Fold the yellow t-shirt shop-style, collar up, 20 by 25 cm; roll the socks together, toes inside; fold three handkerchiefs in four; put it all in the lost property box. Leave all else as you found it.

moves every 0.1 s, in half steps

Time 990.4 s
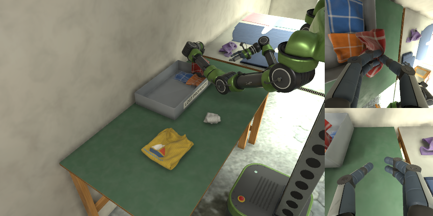C538 R616720669434557549555492583025t500479646i512521646m488521647e676717577 L554701641523581555557443560000t500509644i512498646m488497646e575679526

L521512525
L521516523
L516520516
L511522509
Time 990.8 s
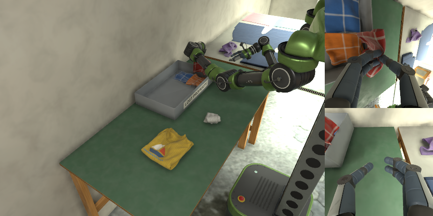C538 R616720670434557549556492583025t500479646i512521646m488521647e676717577 L557704646523581555557444560000t500509644i512498646m488497646e576677529

L504526499
L499528494
L494536487
L489540481
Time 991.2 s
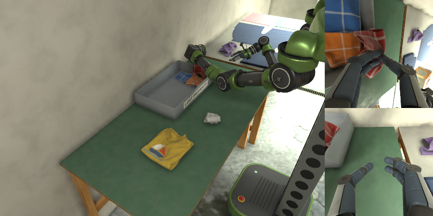C538 R616720669434557549555492583025t500479646i512521646m488521647e676717577 L557709646523581555557443560000t500509644i512498646m488497646e576677529

L484546474
L480550468
L475552463
L473552459
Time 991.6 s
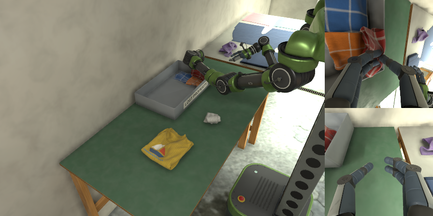C538 R616720669434557549555492583025t500479646i512521646m488521647e676717577 L555716643523581555557443560000t500509644i512498646m488497646e576681526

L475548459498500500500
L477540461
L477536465496500502500
L478530467
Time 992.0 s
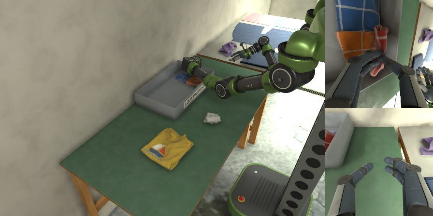C538 R616720669434557549555492583025t500479646i512521646m488521647e676717577 L550724636522581554557444560000t500509644i512498646m488497646e574684522

L478528467496500502500
L477528465496498502500
L475528461496498502500
L475530459497498504500
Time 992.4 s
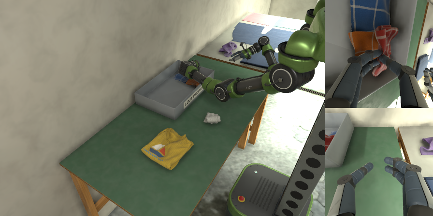C538 R616720669434557549555492583025t500479646i512521646m488521647e676717577 L546729631521583552557446562000t500510644i512498646m488497646e573687519

L475528461497500504500
L477528465495500505500
L484526474494500503500
L492528483494498503500
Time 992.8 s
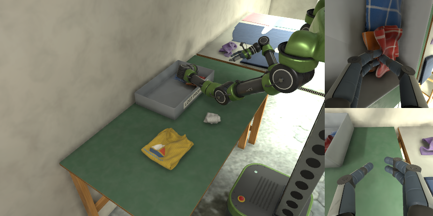C538 R616720669434557549555492583025t500479646i512521646m488521647e676717577 L542734625519584550558449563000t500510644i512498646m488497646e572689516

L497528490494498503500
L497526494
L499518496496500502500
L499508496498500502500
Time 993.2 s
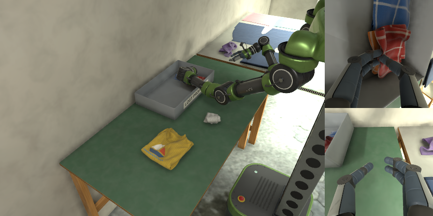C538 R616720669434557549556492583025t500479646i512521646m488521647e676717577 L541739624517586548558452565000t500510644i512498646m488497646e572688517

hold
hold
hold
L504496499t500492497i500506497m500507497
Lt500500499i500497499m500497499
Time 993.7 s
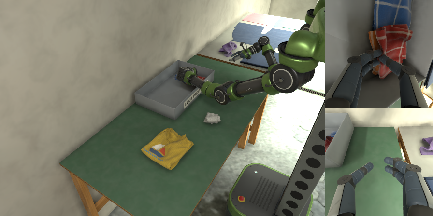C538 R616720669434557549555492583025t500479646i512521646m488521647e676717577 L541739624517586548559452565000t500510644i512498646m488497646e572688517

L506494501t500508501i500486501m500486501
L504494501t500512502i500483501m500483501
L506494501t500511502i500485501m500485501
L504494501
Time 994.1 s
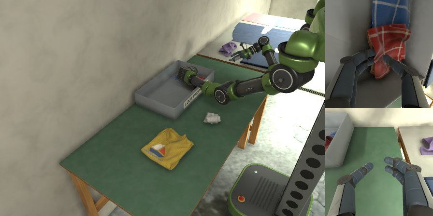C538 R616720669434557549555492583025t500479646i512521646m488521647e676717577 L542739625517586548559452565015t500517645i512485646m488485647e573688517

L504492501t500502500m500497500
L504494501i500499500
L504494499
hold
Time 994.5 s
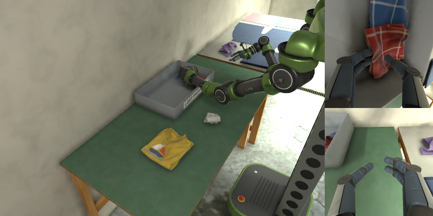C538 R616720669434557549555492583025t500479646i512521646m488521647e676717577 L542738626517586548559452565024t500521646i512480646m488480647e573688517

L497496492
L492498487498500502500
L489498481
L489498479496498502500
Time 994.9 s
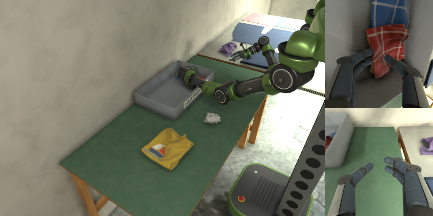C538 R616720669434557549555492583025t500479646i512521646m488521647e676717577 L541738625516587547559453566024t500521646i512480646m488480647e573689517

L489498479496498502500
L489498479
L487500479496500502500
L487498479496500502500
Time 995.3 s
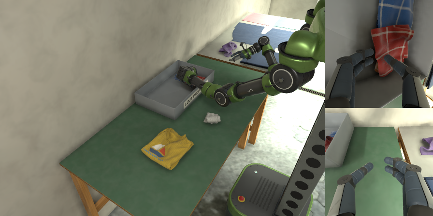C538 R616720669434557549555492583025t500479646i512521646m488521647e676717577 L540738622515588546559455567024t500521646i512480646m488480647e573690515

L485494478
L487488477
L487478477
L491470481500500502500
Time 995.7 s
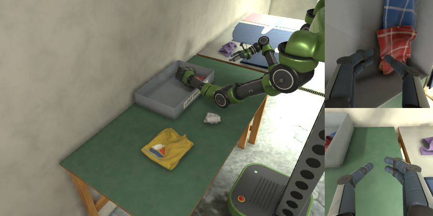C538 R616720669434557549555492583025t500479646i512521646m488521647e676717577 L537737619514588545560457568024t500521646i512480646m488480647e572691513

L496460488495498505500
L501450496491494509500
L511434505488492514500
L516422512486492516500
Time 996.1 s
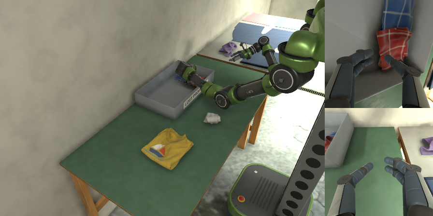C538 R616720669434557549555492583025t500479646i512521646m488521647e676717577 L537730617509591541560462571024t500521646i512480646m488480647e574692513

L523408519484492516500
L525404521486492514500
L520426518489494509500
hold
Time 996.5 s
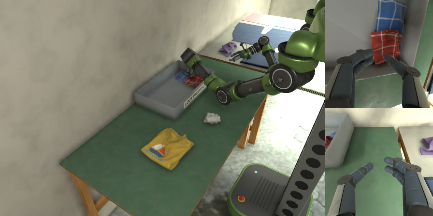C538 R616720670434557549556492583025t500479646i512521646m488521647e676717577 L540717620501594535559471575024t500521646i512480646m488480647e576689518

hold
hold
hold
hold
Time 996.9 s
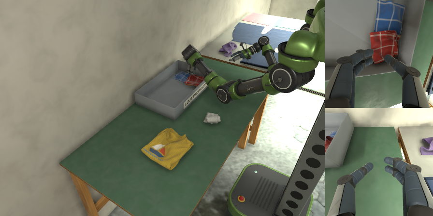C538 R616720669434557549555492583025t500479646i512521646m488521647e676717577 L540714621499594533559474576024t500521646i512480646m488480647e576689519

L510494464496496502500t500508500i500492500m500492500
L518492433492494503500t500517500i500483500m500483500
L524490404488490504500t500524500i500476500m500476500
L525492396488490504500t500527500i500473500m500473500
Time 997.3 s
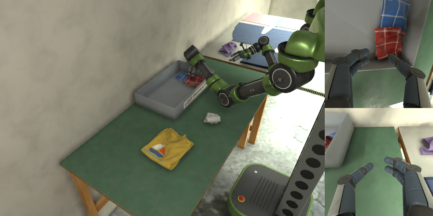C538 R616720670434557549555492583025t500479646i512521646m488521647e676717577 L542713616497595531558476578044t500531646i512470647m488470647e578694515

L524494392488490504500
L522496392488490504500
L522498390486490504500
L522498388486490504500
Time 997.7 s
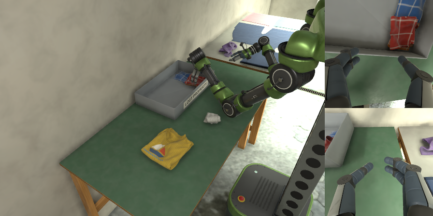C538 R616720669434557549555492583025t500479646i512521646m488521647e676717577 L545712599494597525554482582089t500554646i512448647m488448647e583703506

L523502382486490502500
L521504378488490502500
L520512372488490500500
L519516368488492500500
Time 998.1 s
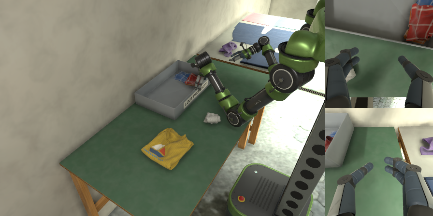C538 R616720669434557549555492583025t500479646i512521646m488521647e676717577 L549713577491598517548489587090t500554646i512447647m488447647e588710495

L519524368488492500500
L519526370488492500500
L519530383490490499500
L519530395490490497500
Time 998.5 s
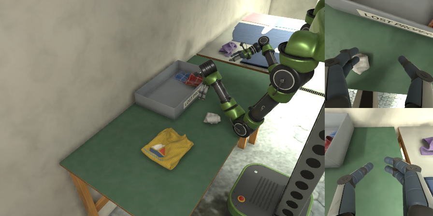C538 R616720669434557549555492583025t500479646i512521646m488521647e676717577 L552717557490599511544494589090t500554646i512447647m488447647e594716483

L517530411492492497500
L516530423491494495500
L516532435493496495500
L517534443493496493500
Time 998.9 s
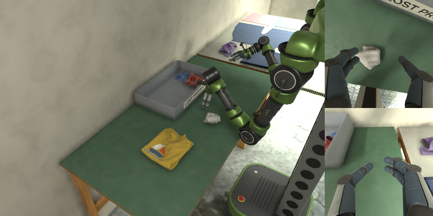C538 R616720669434557549555492583025t500479646i512521646m488521647e676717577 L554722545491599507541497591090t500554646i512447647m488447647e600719474

L516536452495496493500
L513536460495496493500
L511526474
hold
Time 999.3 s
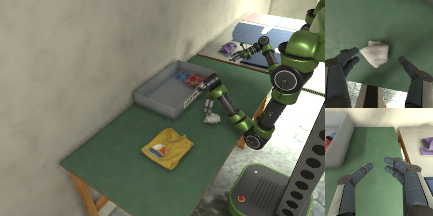C538 R616720669434557549555492583025t500479646i512521646m488521647e676717577 L557727537495600504539498592090t500554646i512447647m488447647e604721469

hold
L500500498
hold
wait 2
L503508494500498498500t500505500i500495500m500495500
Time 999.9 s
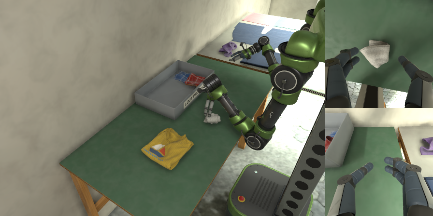C538 R616720669434557549555492583025t500479646i512521646m488521647e676717577 L557729536496600503538499592090t500554646i512447647m488447647e605721469

L507520489t500508500i500492500m500492500
L508528487498496496500
L508532487
L506532487498496496500
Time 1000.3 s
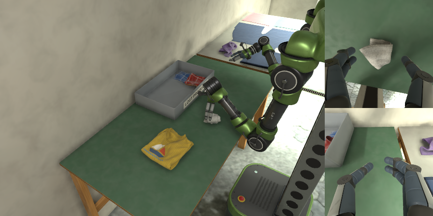C538 R616720669434557549555492583025t500479646i512521646m488521647e676717577 L558733535498600502537499593105t500562646i512440647m488440647e607721467

L505534489
L505534493498496498500
L505536495
L504534498498498498500
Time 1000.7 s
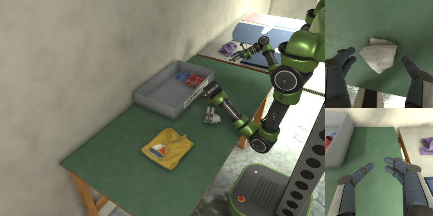C538 R616720669434557549555492583025t500479646i512521646m488521647e676717577 L559738534499600501535500594106t500562646i512440647m488440647e609722464

L501534496500498498500
L501536496500498498500
L501536496500498498500
L502526498
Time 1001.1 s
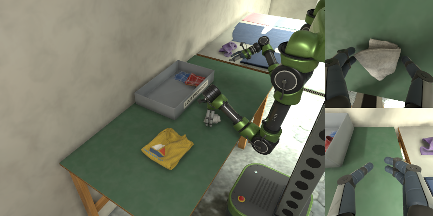C538 R616720669434557549555492583025t500479646i512521646m488521647e676717577 L559745533500600500534500594106t500562646i512440647m488440647e611722462

hold
hold
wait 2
Lt500493500i500508500m500508500
Lt500489500i500512500m500511500
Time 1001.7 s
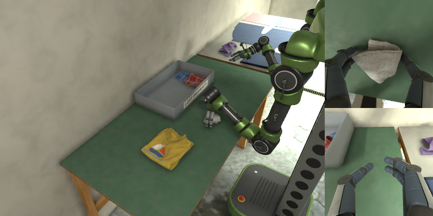C538 R616720669434557549555492583025t500479646i512521646m488521647e676717577 L559746534500600500534500594103t500561646i512441647m488441647e612722462

Lt500489500i500512500m500511500
Lt500489500i500512500m500511500
Lt500489500i500512500m500511500
Lt500489500i500512500m500511500
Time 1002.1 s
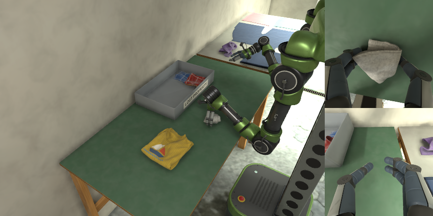C538 R616720669434557549555492583025t500479646i512521646m488521647e676717577 L559746534500600500534500594075t500547646i512456647m488455647e612722462

Lt500489500i500512500m500512500
Lt500489500i500512500m500512500
Lt500488500i500511500m500512500
Lt500493500i500505500m500505500
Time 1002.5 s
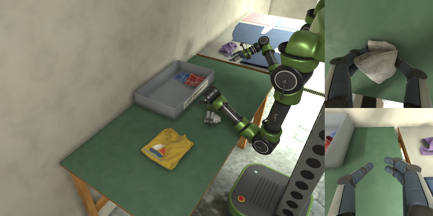C538 R616720669434557549555492583025t500479646i512521646m488521647e676717577 L559746534500600500534500594049t500534646i512469647m488468647e612722462

Lt500494500i500505500m500506500
Lt500496499m500503499
Lt500492498i500506499m500507499
Lt500488497i500509498m500509498
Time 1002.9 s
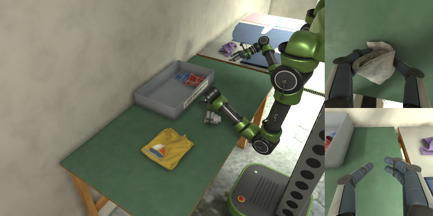C538 R616720669434557549555492583025t500479646i512521646m488521647e676717577 L559746534500600500534500594037t500528645i512474647m488473646e612722462

hold
L502498500t500494499
Lt500499500i500503500m500503500
Li500501501
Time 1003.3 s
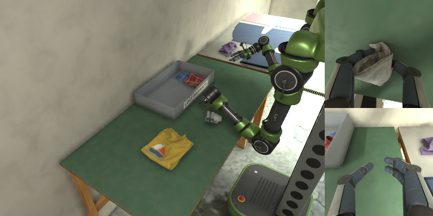C538 R616720669434557549555492583025t500479646i512521646m488521647e676717577 L559746534500600500534500594022t500519644i512481645m488480645e611722462

L500500500t500501501i500500501m500501501
L500500500t500501501
Lt500501501
L502500500
L502500500
L502500502
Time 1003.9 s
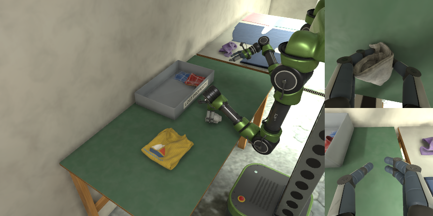C538 R616720669434557549555492583025t500479646i512521646m488521647e676717577 L559746534500600500534500594024t500521645i512481646m488480646e611722462

hold
Lt500501500m500499500
L502498500m500499500
hold
L502498500m500501500
Lm500501500
L500500500
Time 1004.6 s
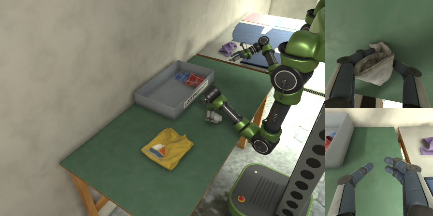C538 R616720669434557549555492583025t500479646i512521646m488521647e676717577 L559746535500600500534500594026t500522645i512481646m488479647e611722462

L500500500
hold
L502500500
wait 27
L500488502500500502500
L499476504
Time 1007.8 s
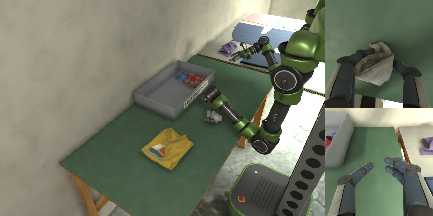C538 R616720669434557549555492583025t500479646i512521646m488521647e676717577 L560746535500600500534500594026t500522645i512481646m488479647e611722463

L499468508499500504500
L499464508499502506500
L499464508
L499464508499502506500
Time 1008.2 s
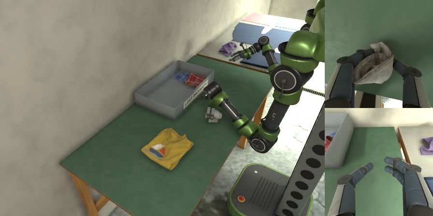C538 R616720669434557549556492583025t500479646i512521646m488521647e676717577 L559740537497600499534502594025t500522645i512481646m488479647e609722465

L499464506
L499466506499500504500
L499476504499500504500
hold
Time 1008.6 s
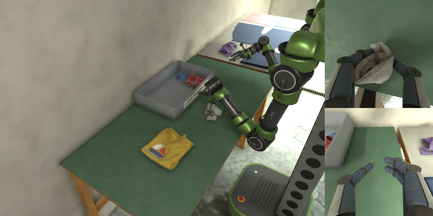C538 R616720669434557549555492583025t500479646i512521646m488521647e676717577 L559735538495600499535503594025t500522645i512481646m488479647e607721467

hold
hold
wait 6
B500499500
B500498500
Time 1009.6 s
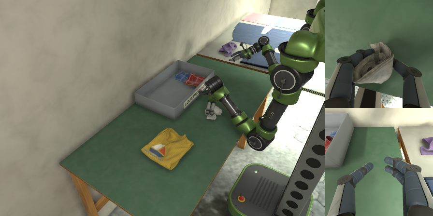C538 R616720670434557549555492583025t500479646i512521646m488521647e676717577 L559735538494600498535504594025t500522645i512481646m488479647e607721468

L502498498 B500496500
B500494500
B501492500
B501491500
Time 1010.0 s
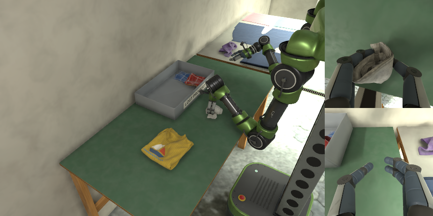C538 R618720672434557549556492583025t500479646i512521646m488521647e677717579 L560734541494600498535504594025t500522645i512481646m488479647e608721469

B501490500
B500490500
B500490500
B500489500
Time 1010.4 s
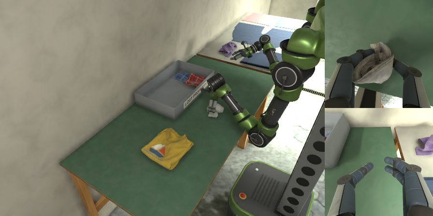C538 R620720675434557549555492583025t500479646i512521646m488521647e679717582 L563735544494600498535504594025t500522645i512481646m488479647e610721473

B501489500
B501489500
B501491500
B500491500
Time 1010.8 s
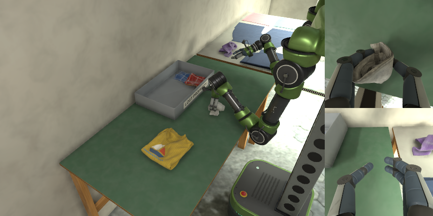C538 R622720679434557549555492583025t500479646i512521646m488521647e682717586 L565735548494600498535504594025t500522645i512481646m488479647e613721477

B500493500
B500494500
B501495500
hold
